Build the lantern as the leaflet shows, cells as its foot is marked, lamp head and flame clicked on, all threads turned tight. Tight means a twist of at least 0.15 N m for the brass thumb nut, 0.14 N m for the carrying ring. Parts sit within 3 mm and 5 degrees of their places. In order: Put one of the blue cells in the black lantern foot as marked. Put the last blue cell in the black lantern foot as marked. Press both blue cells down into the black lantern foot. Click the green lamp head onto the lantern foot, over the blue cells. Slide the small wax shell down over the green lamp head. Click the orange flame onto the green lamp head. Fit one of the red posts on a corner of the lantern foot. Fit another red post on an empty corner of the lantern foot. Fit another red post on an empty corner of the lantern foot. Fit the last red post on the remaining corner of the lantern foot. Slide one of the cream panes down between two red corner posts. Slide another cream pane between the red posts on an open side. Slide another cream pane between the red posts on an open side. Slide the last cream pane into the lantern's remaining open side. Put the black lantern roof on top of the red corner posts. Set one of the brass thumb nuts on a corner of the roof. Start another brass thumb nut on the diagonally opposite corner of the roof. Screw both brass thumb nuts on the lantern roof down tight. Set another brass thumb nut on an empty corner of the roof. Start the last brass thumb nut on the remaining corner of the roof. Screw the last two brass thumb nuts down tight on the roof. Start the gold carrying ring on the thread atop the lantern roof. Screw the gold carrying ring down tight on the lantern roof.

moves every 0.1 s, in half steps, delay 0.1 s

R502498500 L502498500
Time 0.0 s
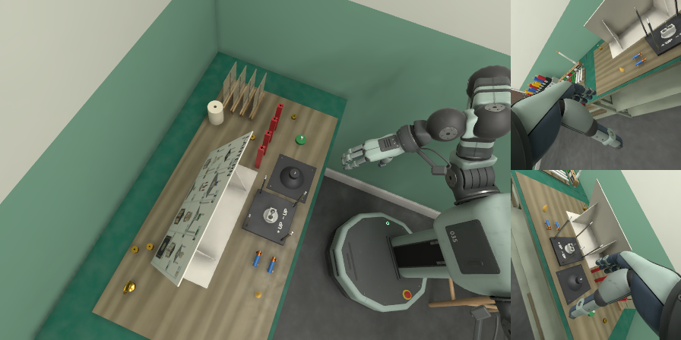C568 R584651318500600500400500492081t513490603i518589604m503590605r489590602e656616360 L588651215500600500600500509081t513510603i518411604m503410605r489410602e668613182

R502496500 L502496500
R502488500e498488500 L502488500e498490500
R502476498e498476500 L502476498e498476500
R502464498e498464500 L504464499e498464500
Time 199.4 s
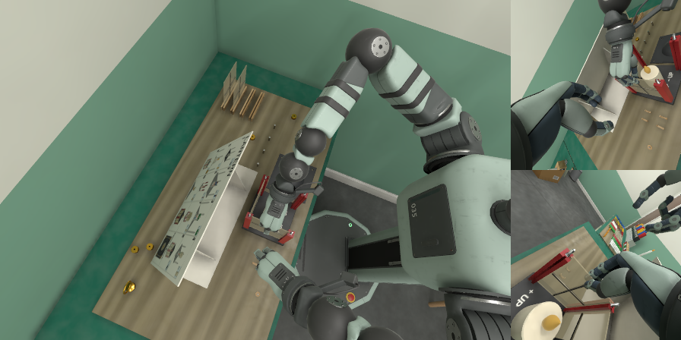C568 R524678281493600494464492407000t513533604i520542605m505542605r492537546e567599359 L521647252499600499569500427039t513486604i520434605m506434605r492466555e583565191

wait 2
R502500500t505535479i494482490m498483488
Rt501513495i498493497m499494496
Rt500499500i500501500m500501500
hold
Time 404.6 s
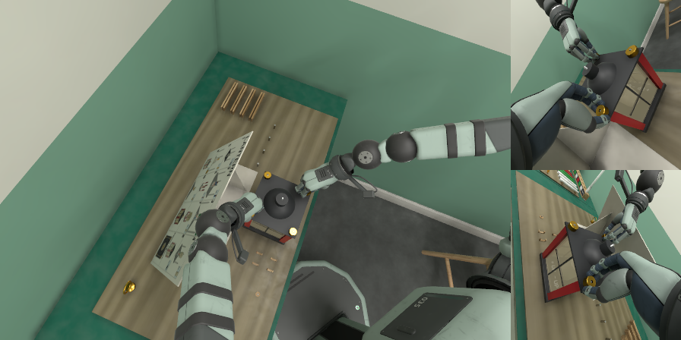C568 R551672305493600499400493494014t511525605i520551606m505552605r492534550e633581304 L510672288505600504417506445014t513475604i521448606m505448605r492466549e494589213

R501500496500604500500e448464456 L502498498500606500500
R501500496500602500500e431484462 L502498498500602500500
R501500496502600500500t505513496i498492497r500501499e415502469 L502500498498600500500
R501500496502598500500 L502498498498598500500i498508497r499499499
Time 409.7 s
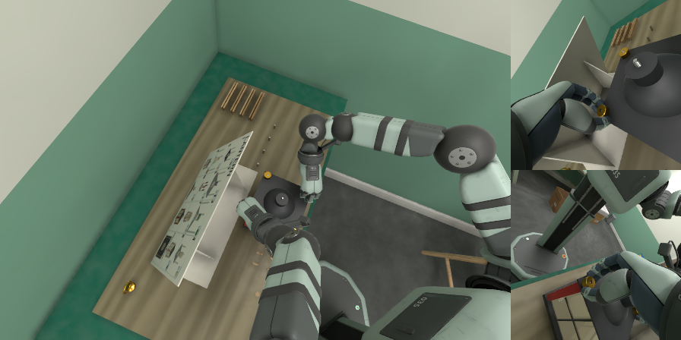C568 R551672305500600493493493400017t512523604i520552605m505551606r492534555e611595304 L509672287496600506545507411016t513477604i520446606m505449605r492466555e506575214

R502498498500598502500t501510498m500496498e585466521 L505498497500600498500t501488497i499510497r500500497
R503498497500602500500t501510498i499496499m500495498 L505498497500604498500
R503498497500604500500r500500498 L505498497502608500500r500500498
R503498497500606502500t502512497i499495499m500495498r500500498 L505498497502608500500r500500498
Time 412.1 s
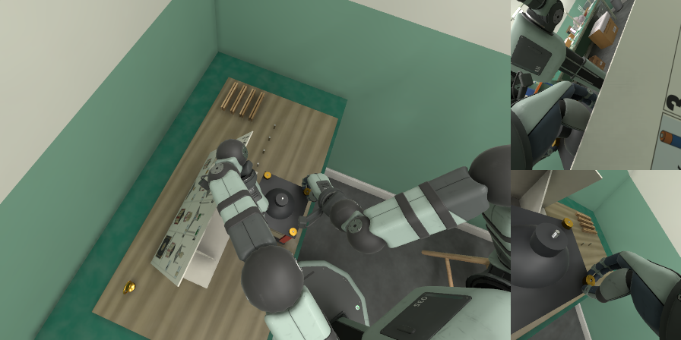C568 R551672305499600507485493599015t513525605i520553605m506552605r492536547e599579281 L511672288504600494440507579014t513476604i521448606m506449605r491464547e514601246

R500498498500496500500t501506499i499496499m500496499 L501498496500494502500t502491498i498506498m500503499
R500498498500490500500t500502500i500499500m500499500 L499498496500486502500t501497500i499502500m500501500
R500498498500472500500t500499500i500501500m500501500 L499498496500468502500t500501500i500499500m500499500
R500498498500450500500 L498498498500446500500
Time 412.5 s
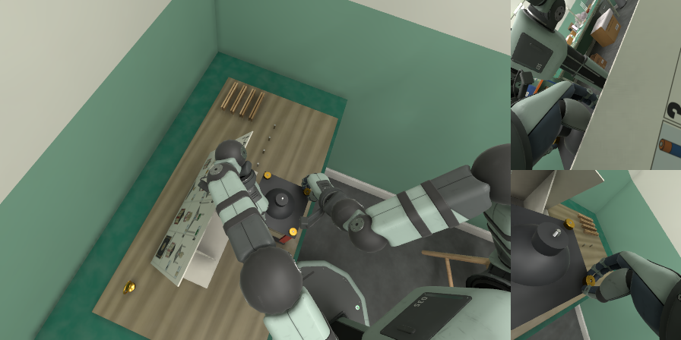C568 R551671305498600507476493597017t513524605i520554606m506553606r492536547e601578283 L511671288504600495432507573017t512477605i520447607m506449606r491464547e513601245

R500498498500424500500t500499500i500501500m500501500 L500498498500420500500i500499500m500499500
R502498498500406500500i500501500m500501500 L500498498500402500500t501501500i500499500
R504498499500400502500t500497500i500504500m500503500e605492560 L502496498500396500500t501503500i500496500m500498500
R506498501500400502500t500496499m500504499e595496544 L502496498500398500500t500504500i500494499m500495499r500501503
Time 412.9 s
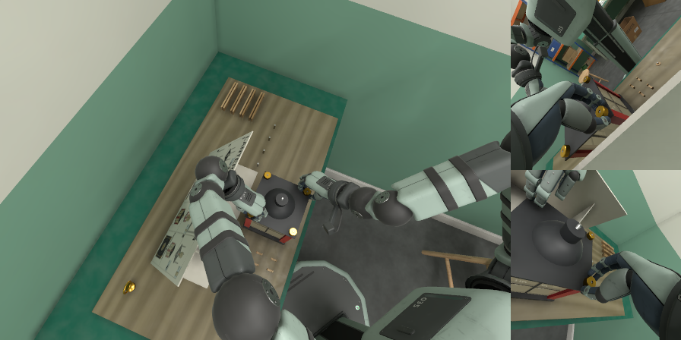C568 R551672305495600504425493565021t513522605i520556606m506555606r492536547e619576294 L510672287506600498402507519020t513478605i521446606m506446606r491464547e502596232

R502496500500398500500t500497500 L503496497500398500500t500502500m500495499r501502505
R500498500500394500500t500499500r500499504 L501498496500396500500i499498499m500497499r501502505
R502498500500390500500 L502498498500394500500t500499500m500499500r500501505
R502498500500388502500r500499505 L502500500500392500500r500500504e481478420
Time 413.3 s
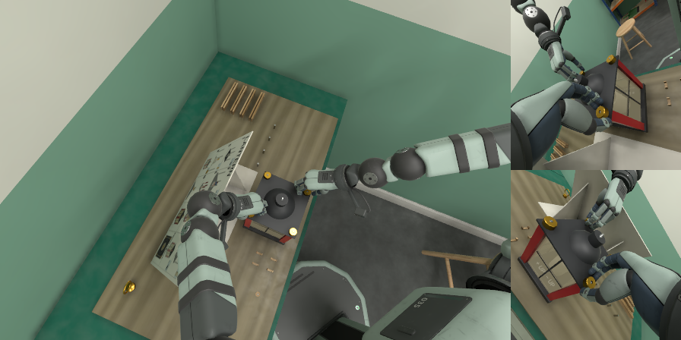C568 R551671304493600500400493497026t513520605i520558605m506558605r492535550e633581304 L510672287506600503415506447026t513480605i520441605m506442605r492467552e496588214

R502498500500388502500r500499504 L502498498500390500500
R500500500500388500500r500499504 L500498498500388500500
R500500498500388500500 L500498498502388502500r500500501
R502500498500390500500 L502498498500390502500
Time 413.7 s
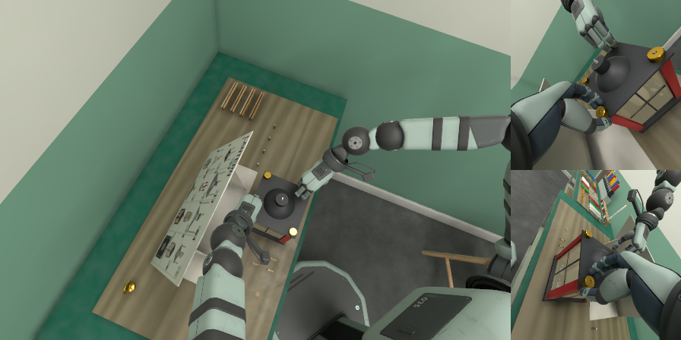C568 R551671305495600495433493426026t513520605i520558605m506559605r492534555e625589307 L510672287501600506479506402026t513480605i520442605m506441605r492466555e496583204

R504500499500396500500 L502498500500396502500e546462549
R504498499500402498500 L504498501502402500500
R503498497500408498500 L504498501502408500500
R503498497500414498500 L502498500502412500500
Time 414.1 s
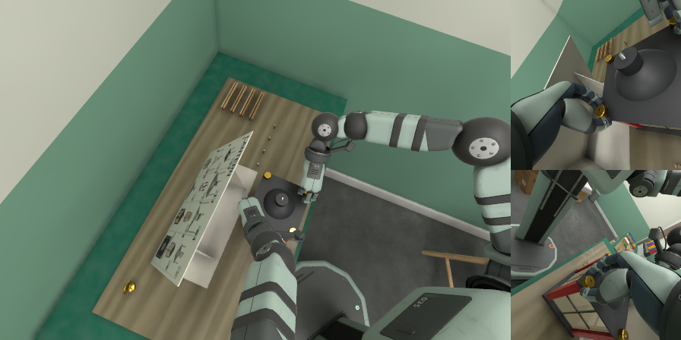C568 R551671305500600494498494400026t513520605i520558605m506559605r492534555e608597303 L510672287496600505548507413026t513480605i520442605m506441605r492466555e509574217

R502500498500420500500 L502496500500416500500
R502498498500436500500 L504498499500432500500
R503498497500456498500 L502498498500454500500
R503498497500476498500 L500500498500476500500
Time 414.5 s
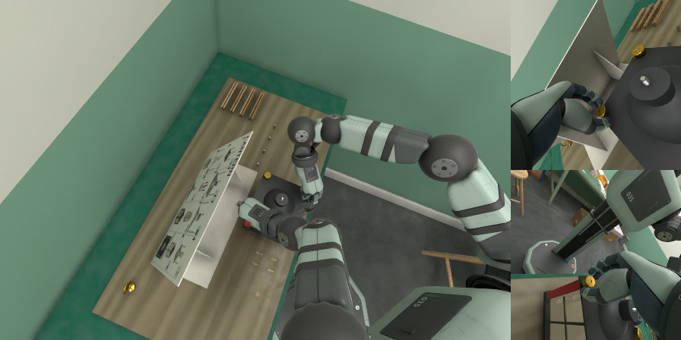C568 R551671305503600494544493410026t513520605i520558605m506559605r492534555e597603298 L510671287494600504583507445026t513480605i520442605m506441605r492466555e525572231

L500500498500490500500
hold
L502498498
hold
hold
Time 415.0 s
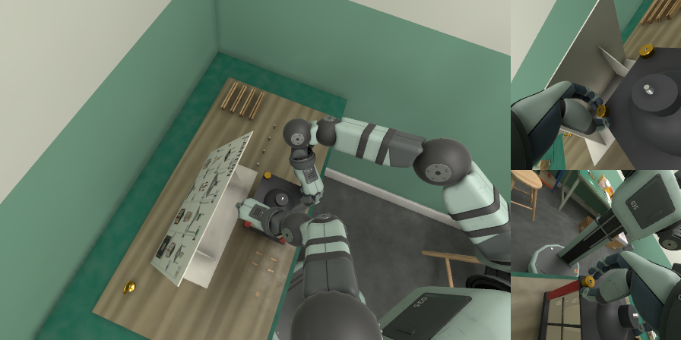C568 R551671305504600494547493412026t513520605i520558605m506559605r492534555e597604298 L510671287493600504585507448026t513480605i520442605m506441605r492466555e526573232

R502500498500502500500t500504500i500496500m500498501 L502500498500502500500t500496500i500503500m500503500
R502500498500506500500t500506500i500494500m500496501 L502500500500506500500t500494500i500505500m500505500
R502500498500514502500i500494500m500495500 L500500498500512500500e481506494
R503500497500524502500t500501500i500494500m500494500 L500498498500524500500t500495500i500505500m500505500
R503500497500544500500i500499500m500494500 L500500498500546500500t500500499i500505500m500505500
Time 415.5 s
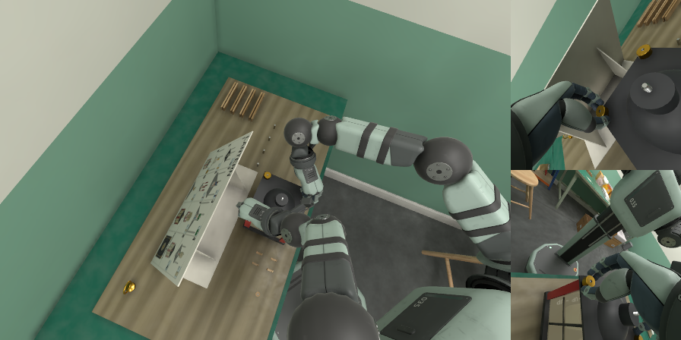C568 R551672305503600494541493409018t513523605i520554606m506555606r492534555e599602299 L510672287494600504582507443018t513476605i520446605m506445605r492466555e523573230

R503500497500566500500t500503499i499498499m500499499 L500500498502566500500t500496498i500502499m500502499
R502498498500582500500t501510498i499497499m499499499r500500499 L501500496500580500500t500490497i499503498m499503498r500500498e415514420
R502498498500588500500t501513497i499495499m499498498r500500497 L502500498500590500500t500485496i499505498m499504498
R504498499500594500500t502512497m500497498 L500498498500596500500m500505498r500500497
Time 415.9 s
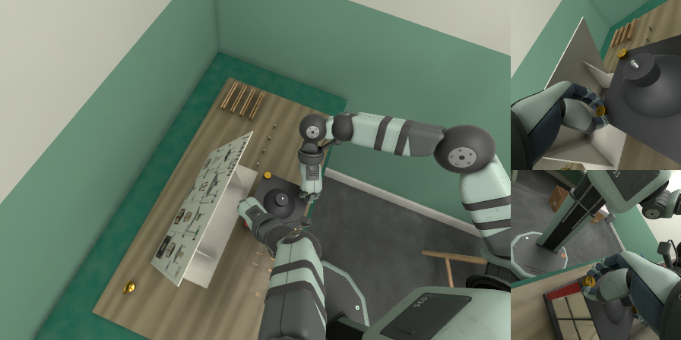C568 R551672305500600493493493400016t512524605i520552606m505553605r492534555e611596305 L510672287497600505546506411016t514475604i520446605m505447605r492466555e507575214

R503498497500598500500i499494498m500496498e585464521 L500498500502600500500t499488497
R503498497500602502500t503512497r500500498 L502498500502604500500r500500498
R503498497502604502500t504513496i499494498m500495499r500500498 L502498500502608500500r500500498
R503498497502604500500t504515495i499494498r500500498 L502498500502608500500
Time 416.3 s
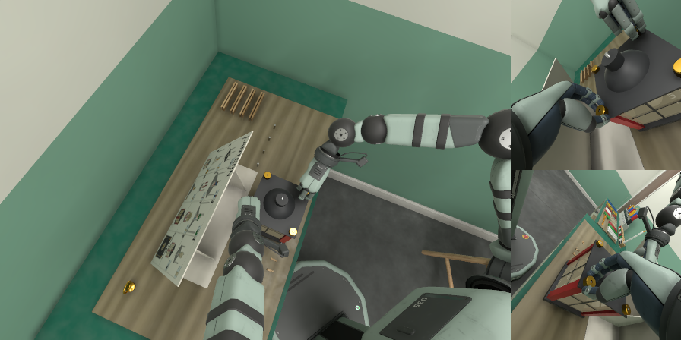C568 R551672305495600495430493429015t511524605i520551605m505552605r492534552e628588307 L510672287501600506476506403015t513475604i520447605m505447605r492466552e495584204

R503498497500606500500t504515496m500495498r500500498 L502498500502608500500r500500498
R503498497500606502500r500500498 L502498500500608500500
R503498497500606502500t504514496r500501498 L504498501500608500500r500500498
R501498496500604500500 L504498501500606500500
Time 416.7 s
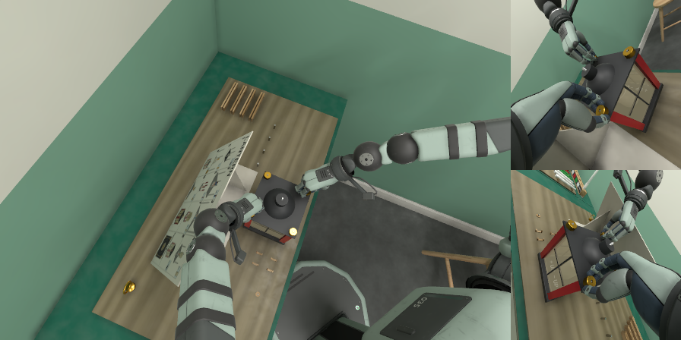C568 R551672305493600500400493497014t511526604i520552606m505553605r492534549e633580303 L510672287506600503415506448015t513474604i520447605m505447605r492466550e496589217

R501500496500604498500e431474458 L504498501500604500500
R501500496502602500500t504513496i498492497m499493497r500501499e419498470 L504498499500602502500r500499499
R501498496502600500500e402506460 L506498499500598502500
R501498496502596500500 L506498499500594500500
